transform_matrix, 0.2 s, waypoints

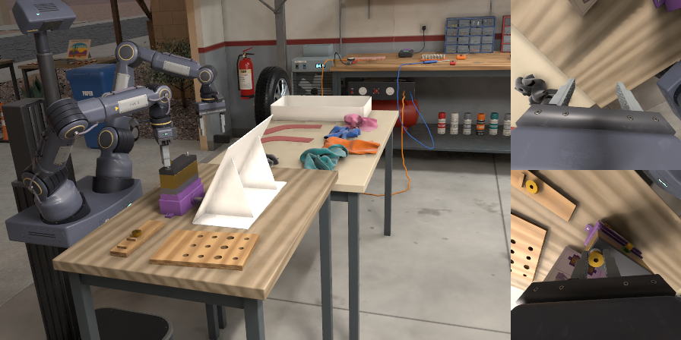R 413 -30 189, 0 0 -100, -63 77 0, 26. L 398 376 181, 0 0 -100, -71 -71 0, 74. Base. Camera 1300 -1497 723, -34 88 -33, 94 34 -6
right matrix: -0.774 -0.633 -0.002 0.413 -0.633 0.774 0.000 -0.030 0.002 0.001 -1.000 0.189; gripper: 0.026
left matrix: 0.708 -0.706 0.004 0.398 -0.706 -0.708 -0.004 0.376 0.005 0.000 -1.000 0.181; gripper: 0.074
base: 0.000 0.000 0.000

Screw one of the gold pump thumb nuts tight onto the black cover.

right matrix: -0.774 -0.633 -0.002 0.411 -0.633 0.774 0.000 -0.031 0.002 0.001 -1.000 0.189; gripper: 0.000
left matrix: 0.702 -0.712 0.000 0.398 -0.712 -0.702 -0.006 0.376 0.004 0.004 -1.000 0.181
base: 0.000 -0.001 0.000
